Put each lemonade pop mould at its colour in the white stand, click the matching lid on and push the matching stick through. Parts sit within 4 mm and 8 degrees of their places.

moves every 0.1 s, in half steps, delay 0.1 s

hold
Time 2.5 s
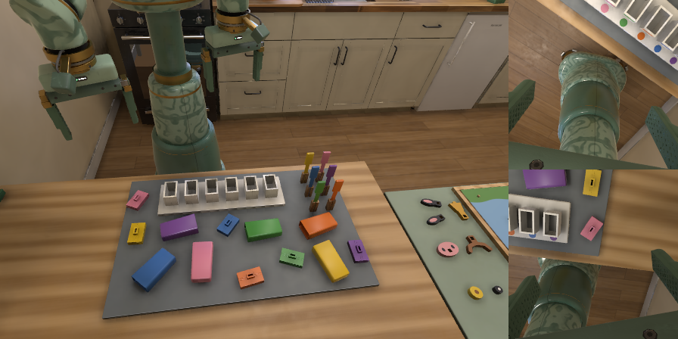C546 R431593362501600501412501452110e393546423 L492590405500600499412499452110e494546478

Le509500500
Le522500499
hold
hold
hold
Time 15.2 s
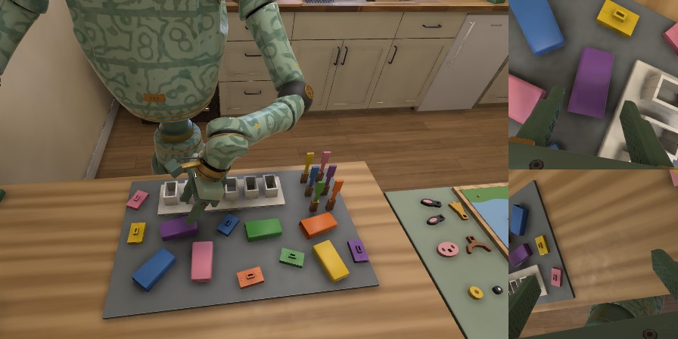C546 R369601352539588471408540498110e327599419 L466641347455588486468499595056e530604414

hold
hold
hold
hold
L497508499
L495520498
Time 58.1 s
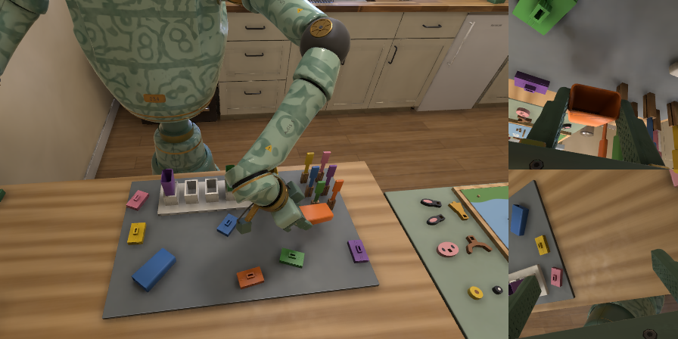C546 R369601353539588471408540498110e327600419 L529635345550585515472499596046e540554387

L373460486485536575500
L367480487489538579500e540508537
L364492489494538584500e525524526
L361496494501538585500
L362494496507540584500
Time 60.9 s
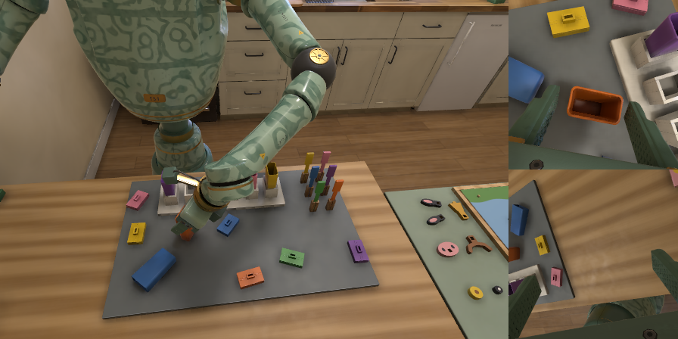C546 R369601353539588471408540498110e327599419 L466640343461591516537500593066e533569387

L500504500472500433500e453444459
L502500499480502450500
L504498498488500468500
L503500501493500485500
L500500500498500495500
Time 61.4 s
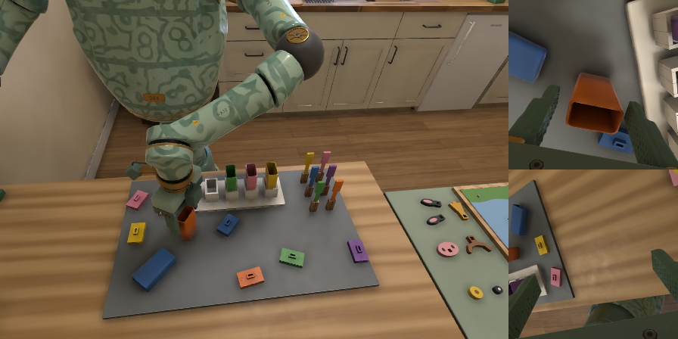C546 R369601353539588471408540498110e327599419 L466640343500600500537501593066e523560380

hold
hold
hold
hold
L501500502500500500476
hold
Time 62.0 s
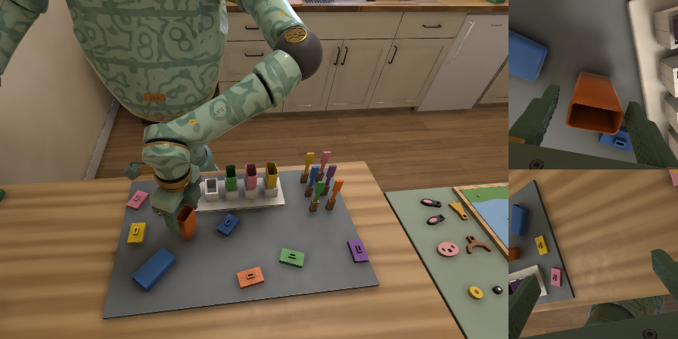C546 R369601353539588471408540498110e327599419 L466641343500600500537500593045e523560380

hold
hold
L500492500
L500478500
L504458509503498503500
L512436523507492506500
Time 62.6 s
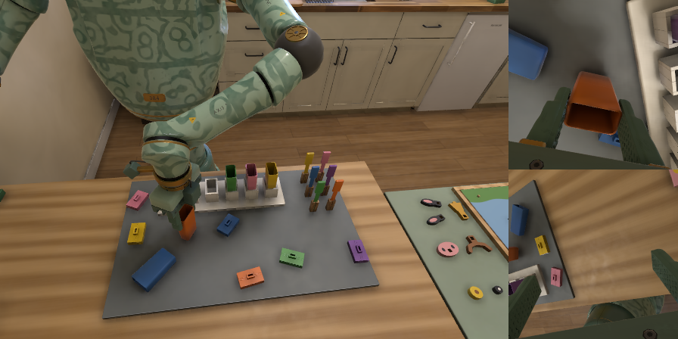C546 R369601353539588471408540498110e327599419 L466637343500600500537500593045e525557380

L526432548512478512500
L540448581520464520500
L551468600522456525500
L555484604522454530500
L544494590519460527500
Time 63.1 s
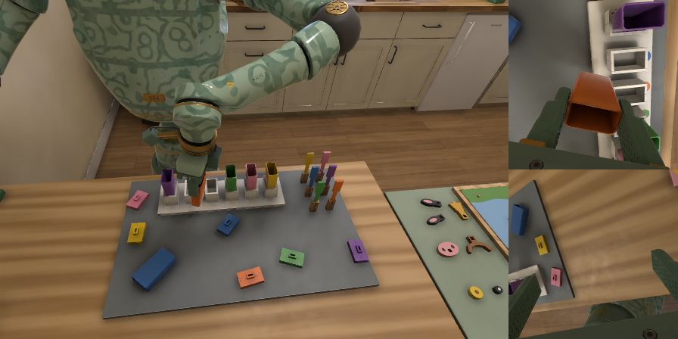C546 R369601353539588471408540498110e327600419 L476624361482598511510491599046e549552395

L530498561513472518500
L515502533507484510500
L506510513503494503500
L502510504
hold
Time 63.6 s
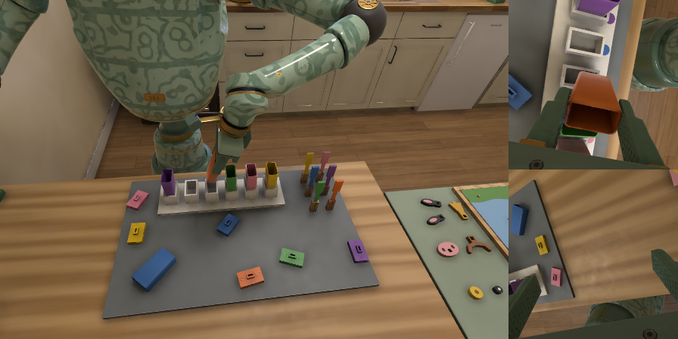C546 R369601353539588471408540498110e327599419 L482625373468594514493483598046e557554404

hold
hold
L500500491
L502504484498500501500
L503510488
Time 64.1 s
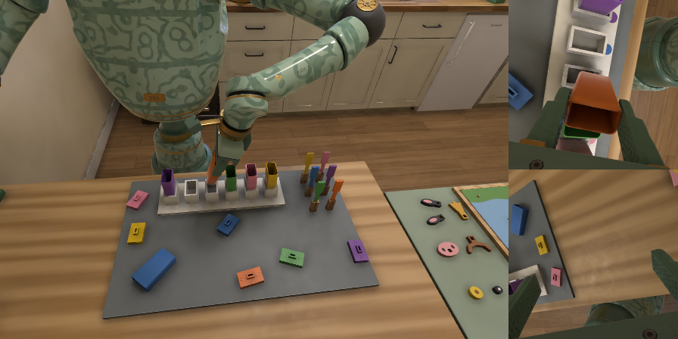C546 R369601353539588471408540498110e327599419 L482626371468594514493483598045e557554404

L502516495
L499516498
L500514500
L504508498
L506502495497500499500
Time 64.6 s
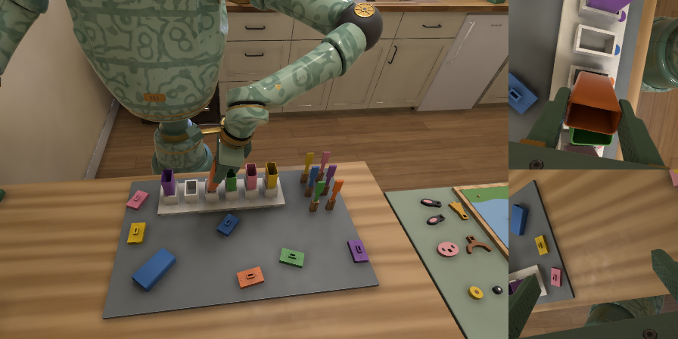C546 R369601353539588471408540498110e327599419 L482630370468594513493484598045e556556403

L503498497497500497500
L498498501496498491500e492488488
L488504503493496479500
L481510506489496470500
L480518509489498465500
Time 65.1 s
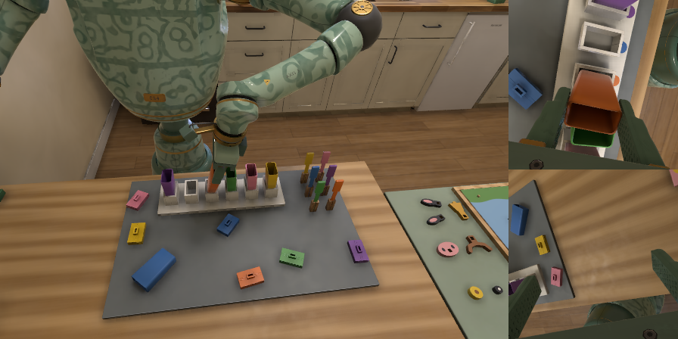C546 R369601353539588471408540498110e327599419 L480631370481598506489492599046e552554398

L480526509490500467500
L485528507490500478500
L493526503494500487500
L497516503498500495500
hold
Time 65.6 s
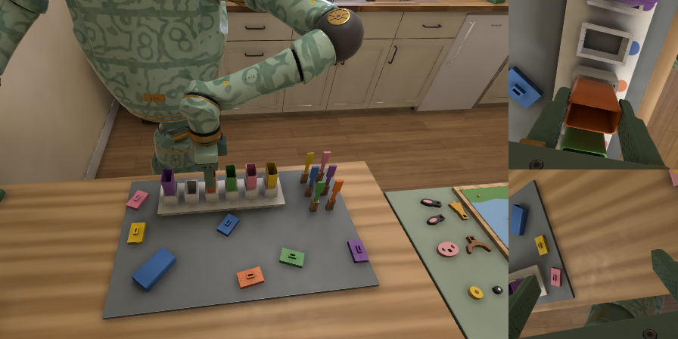C546 R369601353539588471408540498110e327599419 L477637371500600499488501599046e542555390

hold
hold
L501500502500500500513
hold
hold
hold
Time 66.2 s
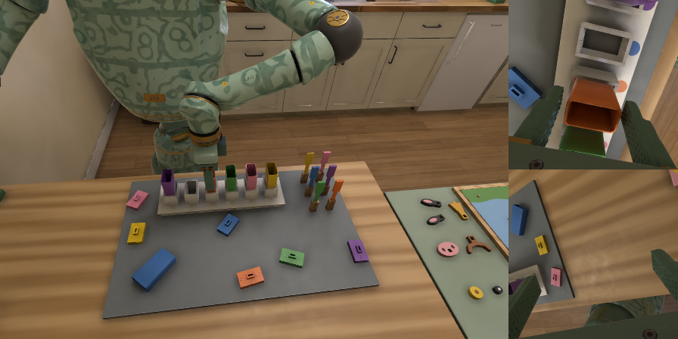C546 R369601353539588471408540498110e327599419 L477638372500600499488501599059e542555390

L500492500
L500480500
L498458496500504500500
L495432489501514497500
L490428478501532493503
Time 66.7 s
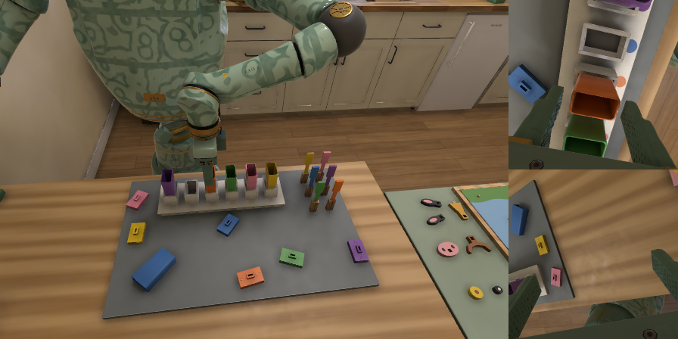C546 R369601353539588471408540498110e327599419 L477628370501600499493501600059e543549389

L483440462500552489500
L479462448498566486500
L478484442495576485500
L476494436493582484503
L476498436489582485500
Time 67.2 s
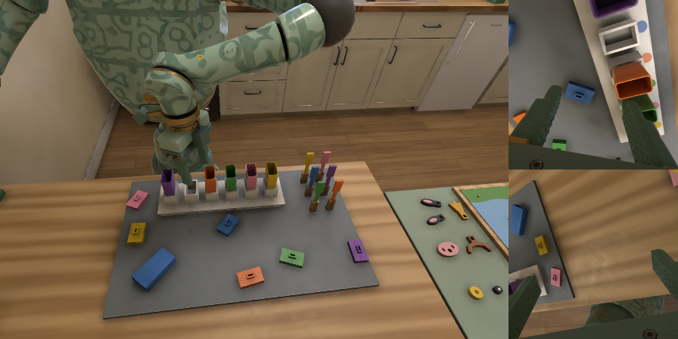C546 R369601353539588471408540498110e327599419 L471619354513599490561500579065e531545382

L475500434486582489500
L473500435484582489500
L470504432483582492500
L468512433482582495500
L469532435479582498500
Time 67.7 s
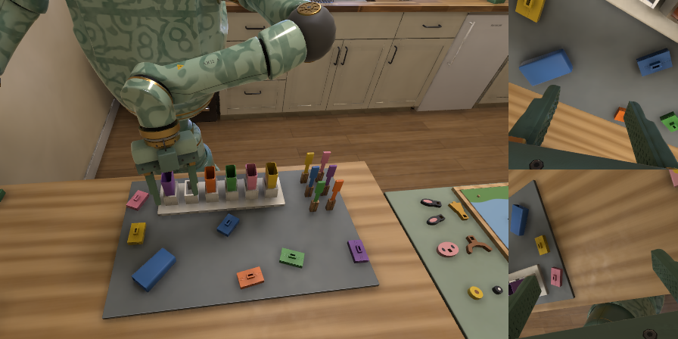C546 R369601353539588471408540498110e327599419 L463620338506596471598500522065e526553380

L467556436478584501500
L469572440481580502500e499560512
L469582446482574504500e492558512
L475570459485558507500e491548510
L483548472490540507500
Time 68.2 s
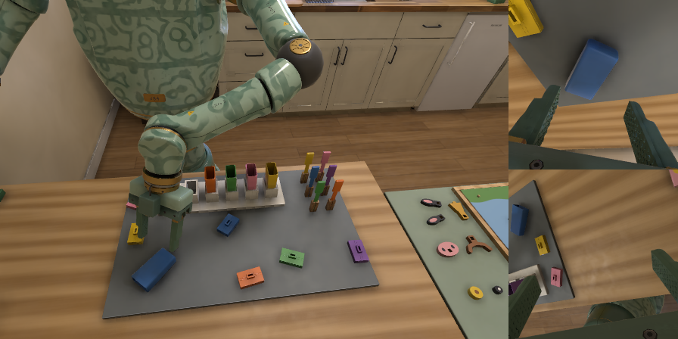C546 R369601353539588471408540498110e327599419 L454640322478590462587500451065e524568382

L491526484494522505500
hold
L500502500498502501500
hold
hold
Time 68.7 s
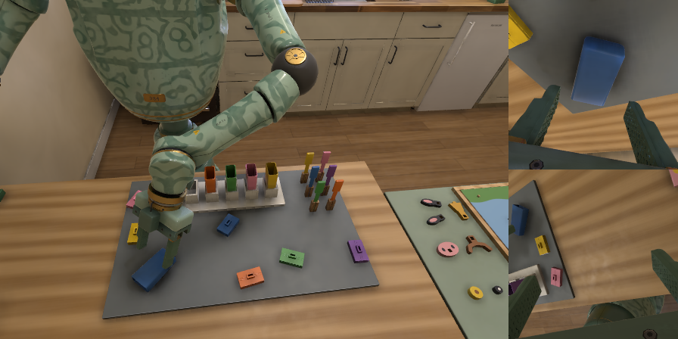C546 R369601353539588471408540498110e327599419 L453642321474589461583500445065e523570383

L500510500498500501500
L497522499499502503500
L494540496
L494550492
L495544494
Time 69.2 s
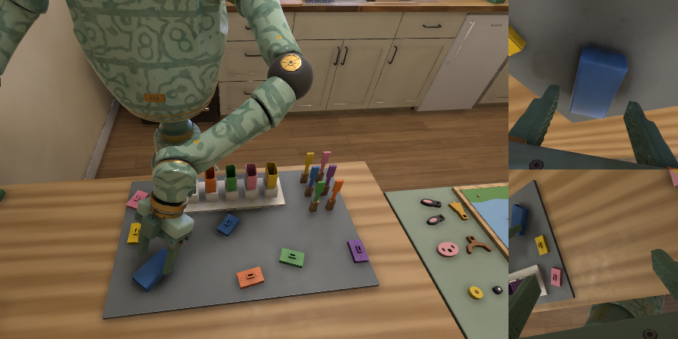C546 R369601353539588471408540498110e327599419 L452650319473588461583501444065e520575383

L496528495
hold
hold
hold
hold
L501500502500502500476
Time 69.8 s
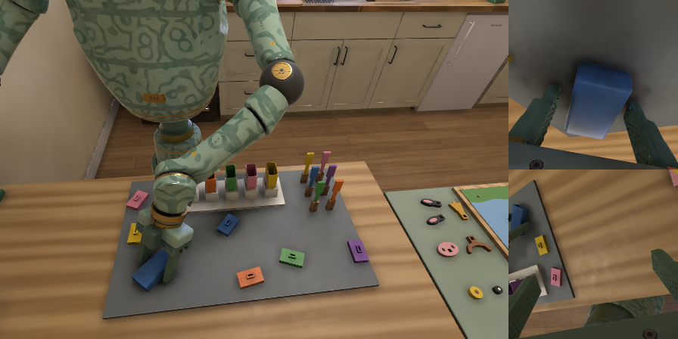C546 R369601353539588471408540498110e327599419 L452654319473588461583501444065e518577384

hold
hold
L500500500
L500492500
L500480500
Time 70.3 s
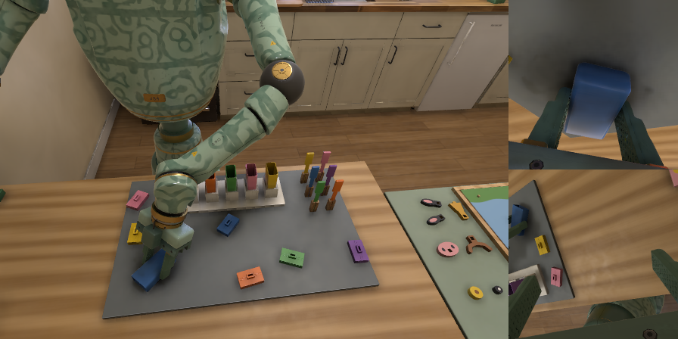C546 R369601353539588471408540498110e327600419 L452653319472588462582501443044e518577384

L502476499500494500500
L504482500500484500500
L508488503500466500500
L516494506500446500500
L519498509500430500500
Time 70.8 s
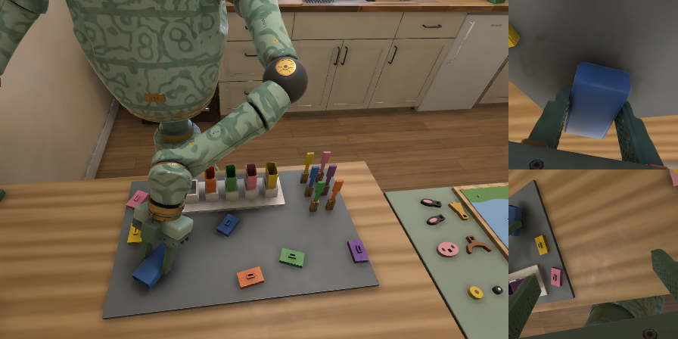C546 R369601353539588471408540498110e327599419 L454649319483588456594501465044e519576383

L523500512499418498500
L525500511501414497500
L524500514501414497500
L525500517501414497500
L524498520499412498500
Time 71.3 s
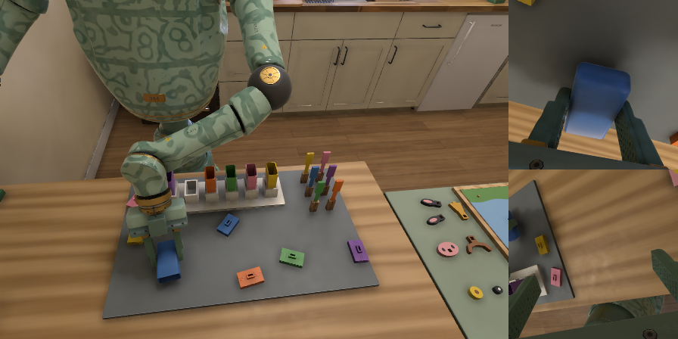C546 R369601353539588471408540498110e327599419 L461649322520588457590500543044e509580383

L522500521500412500500e445504494
L522500521502412499500e442500493
L521498521502414499500e444500497
L517500523502418499500e446498498
L513500520500430500500
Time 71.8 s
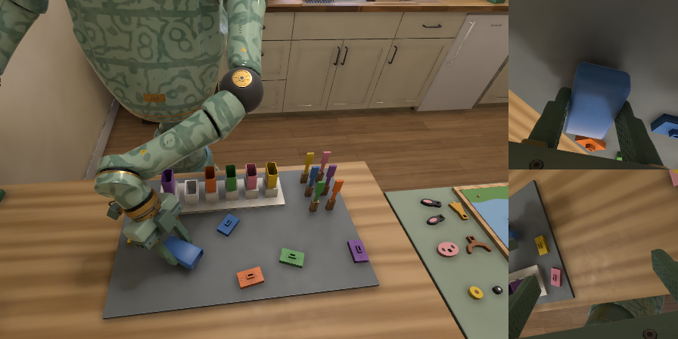C546 R369601353539588471408540498110e327599419 L466650328545588486530500595044e494581382

L511498515500446500500
L507502510500466500500
L502508505500484500500
L502514504
L501520502
